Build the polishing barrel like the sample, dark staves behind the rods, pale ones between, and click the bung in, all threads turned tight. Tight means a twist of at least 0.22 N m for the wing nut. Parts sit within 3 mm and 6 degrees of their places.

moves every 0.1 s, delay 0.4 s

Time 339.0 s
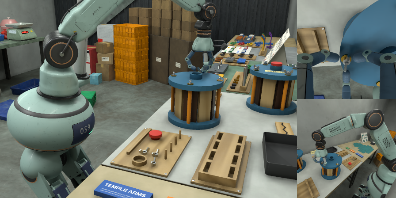C519 R558581574500600500418500442037t500474632i522512632m474515633e485485545

R500501500500445500500
R500500500500445500500
R500500500501446500500
R500500500501444501500
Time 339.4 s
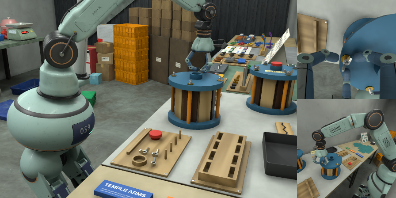C519 R558582574500600500454500411035t500474632i522512633m478513632e484485544

R500500500500445501500
R500500500500446500500
R500500500500445500500
R500500500500444500500
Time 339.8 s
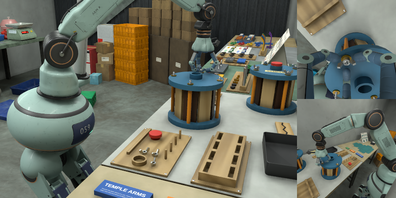C519 R558582574501600500524500403035t500474632i522513633m478513632e484484544

R500500500501445501500
R500500500501445501500
R500500500500445500500
R500500500500446500500
